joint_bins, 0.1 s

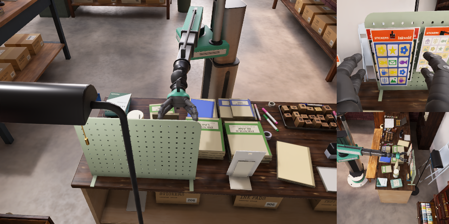R joints -67 111 140 49 -10 41, 398 910 238, 26 96 -12, 97 -26 0, 119, tips 18 -68 146, 18 68 147, -18 68 147, -18 -68 147. Torso joints 731. Camera 580 1567 888, -16 -73 -67, -98 22 0

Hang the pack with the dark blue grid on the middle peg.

128 128 128 132 129 124 242 128 128 128 128 128 128 128 128 128 128 128 128 128
